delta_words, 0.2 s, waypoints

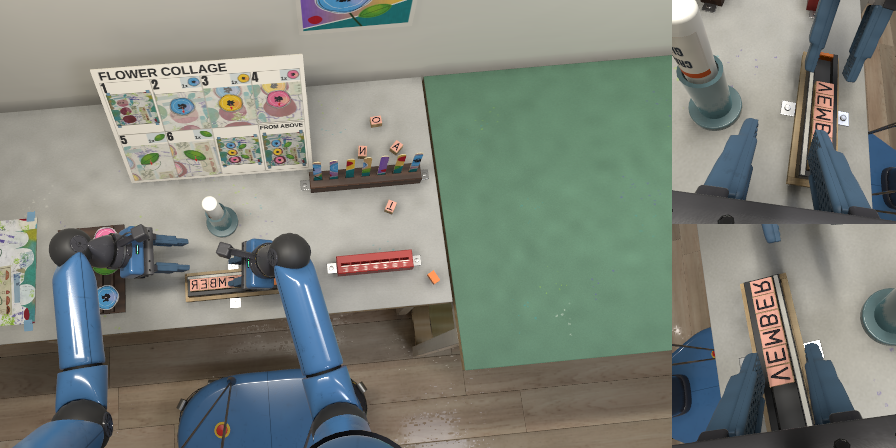R -206 1290 219, -55 83 -1, -3 -1 100, 36. L -319 1269 251, 73 68 8, 11 0 -99, 44. Base. Camera 1383, 0 97 24, 100 0 0

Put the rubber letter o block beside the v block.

R left 7 up 16 away 10 cw 6 tipleft 15 open 8 L right 0 B500500500
